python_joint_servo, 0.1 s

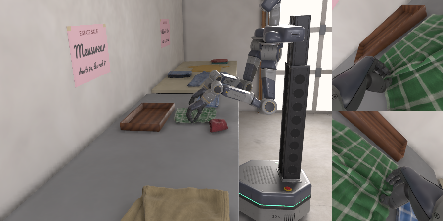R joints -37 30 -8 79 -22 -82 44, 500 79 774, 1 0 -100, 100 -2 1, 39, tips 16 25 124, 21 81 125, 4 78 125, -12 75 122, -27 77 110. L joints 66 21 -55 99 24 -68 -8, 510 313 773, 9 0 -100, -100 2 -9, 0, tips 16 -44 122, 21 -57 124, 4 -58 124, -13 -55 122, -28 -57 109. Torso joints 513. Base. Camera 389 1973 1357, 16 -94 -30, -99 -15 -5
right.servo_j([-0.646, 0.529, -0.136, 1.377, -0.388, -1.430, 0.764])
right.gripper.move(0.039)
right.move_thumb(0.016, 0.025, 0.124)
right.move_index(0.021, 0.081, 0.125)
right.move_middle(0.004, 0.078, 0.125)
right.move_ring(-0.012, 0.075, 0.122)
right.move_little(-0.027, 0.077, 0.110)
left.servo_j([1.159, 0.358, -0.963, 1.725, 0.410, -1.185, -0.141])
left.gripper.move(0.000)
left.move_thumb(0.016, -0.044, 0.122)
left.move_index(0.021, -0.057, 0.124)
left.move_middle(0.004, -0.058, 0.124)
left.move_ring(-0.013, -0.055, 0.122)
left.move_little(-0.028, -0.057, 0.109)
torso.move(0.513)
base.move(0.000, 0.000, 0.000)

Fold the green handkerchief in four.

right.servo_j([-0.648, 0.519, -0.139, 1.375, -0.395, -1.417, 0.774])
right.gripper.move(0.043)
right.move_thumb(0.016, 0.020, 0.125)
right.move_index(0.021, 0.079, 0.125)
right.move_middle(0.004, 0.079, 0.126)
right.move_ring(-0.012, 0.076, 0.122)
right.move_little(-0.027, 0.078, 0.110)
left.servo_j([1.157, 0.359, -0.964, 1.720, 0.411, -1.184, -0.140])
left.move_thumb(0.016, -0.048, 0.121)
left.move_index(0.021, -0.052, 0.123)
left.move_ring(-0.013, -0.054, 0.122)
